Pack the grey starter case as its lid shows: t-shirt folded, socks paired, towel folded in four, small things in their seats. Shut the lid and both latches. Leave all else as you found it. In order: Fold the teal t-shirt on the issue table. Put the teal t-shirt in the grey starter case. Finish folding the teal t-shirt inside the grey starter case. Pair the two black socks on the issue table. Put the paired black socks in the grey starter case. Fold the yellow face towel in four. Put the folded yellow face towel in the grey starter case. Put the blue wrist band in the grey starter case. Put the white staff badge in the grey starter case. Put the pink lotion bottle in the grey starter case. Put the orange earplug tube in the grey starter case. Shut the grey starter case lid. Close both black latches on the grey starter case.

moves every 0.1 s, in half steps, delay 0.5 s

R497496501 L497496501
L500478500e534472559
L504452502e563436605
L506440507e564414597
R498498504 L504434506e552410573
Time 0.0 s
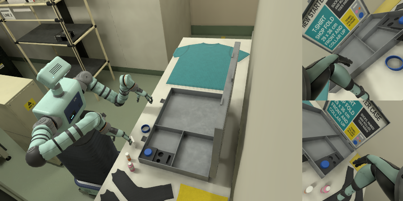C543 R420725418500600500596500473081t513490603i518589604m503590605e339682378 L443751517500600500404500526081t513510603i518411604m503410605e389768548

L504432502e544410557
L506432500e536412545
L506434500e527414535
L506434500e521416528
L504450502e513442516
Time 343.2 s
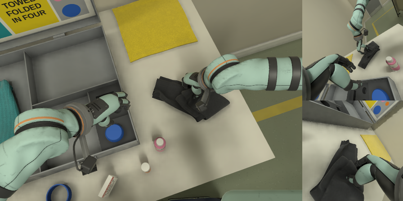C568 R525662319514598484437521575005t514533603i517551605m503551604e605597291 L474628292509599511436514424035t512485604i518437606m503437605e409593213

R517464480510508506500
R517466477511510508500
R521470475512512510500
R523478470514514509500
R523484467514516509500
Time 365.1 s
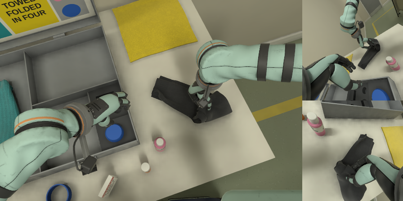C568 R532655306545579459441561552004t514532603i517549604m504548604e592582286 L474628292509599511436514424035t512485604i518437606m503437605e409593213

R492508502493488486500e455544501
R496506500496492488500m500496499e468534499
hold
R501498497499498498500
Ri500490496m500495498
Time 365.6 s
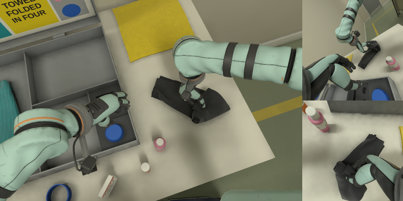C568 R529657308564564457447577535004t514532603i517548604m504548604e578592288 L474628291509599511436514424035t512485604i518437606m503437605e409593213

R504498498
hold
hold
hold
hold
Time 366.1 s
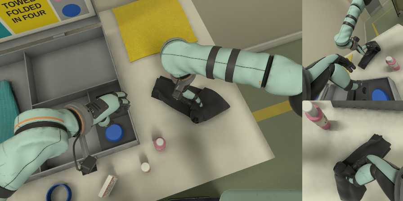C568 R528659309572556459451583528004t514532603i517548604m504548604e572598288 L474628292509599511436514424035t512485604i518437606m503437605e409593213

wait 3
R499498498
R496498500501498502500e492518502
R492498502501496502500e489522501
R490498503501494502500e486520499
R488498502502494504500e487522500
R488496504502494504500e487520498
R492498502e487520498
R496498500501498502500e490516498
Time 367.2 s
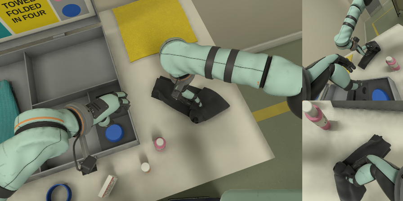C568 R527659309572556459451583528004t515532604i518548604m503548604e571600288 L474628292509599511436514424035t512485604i518437606m503437605e409593213

hold
hold
hold
hold
hold
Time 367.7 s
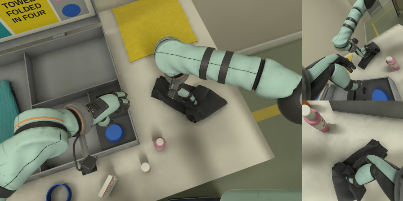C568 R524659311572558463448581526004t515532604i518548604m503548604e569604288 L474628292509599511436514424035t512485604i518437606m503437605e409593213

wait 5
Rt500515494
R504496498499500498500t500514495i499491497m500497499
Rt500513496i499492498
R504498498t499509497i499494498m500498499
R505498497t499501499i500500499m500502500
R505498497501498502500t498495500i500504500m500505500
R505496497503500505500m500504501
R507496496506500515500t498492501i500506501m500505501
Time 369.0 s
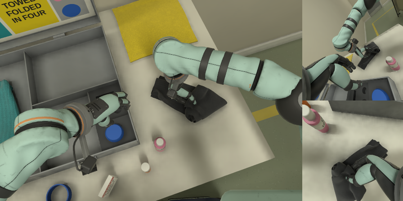C568 R523659311572559464448581526004t515532604i518548604m503548604e568604288 L474628292509599511436514424035t512485604i518437606m503437605e409593213

R511496494509500522500t499495501
R511496494513500525500t500496500i500504500m500504500
R509496495514500527500t500499500i500501500m500502500
R507496496511500526500
R507498496511500526500i500499500m500499500
